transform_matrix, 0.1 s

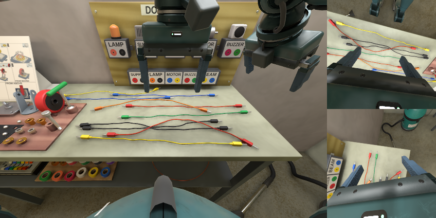R 411 -298 206, 23 -53 -82, -92 -38 -1, 110. L 352 -21 207, 0 0 -100, 0 100 0, 110. Base. Head 0 40. Camera 114 0 336, 77 0 -64, 0 -100 0
right matrix: 0.308 -0.924 0.225 0.411 -0.755 -0.382 -0.534 -0.298 0.579 -0.005 -0.815 0.206; gripper: 0.110
left matrix: -1.000 0.000 0.001 0.352 0.000 1.000 0.000 -0.021 -0.001 0.000 -1.000 0.207; gripper: 0.110
base: 0.000 0.000 0.000
head: -0.001 0.698

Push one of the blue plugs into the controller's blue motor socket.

right matrix: 0.309 -0.924 0.225 0.412 -0.755 -0.382 -0.533 -0.295 0.578 -0.005 -0.816 0.205; gripper: 0.070
left matrix: -1.000 -0.026 0.010 0.353 -0.026 1.000 0.000 -0.015 -0.010 0.000 -1.000 0.206; gripper: 0.070
head: -0.003 0.697
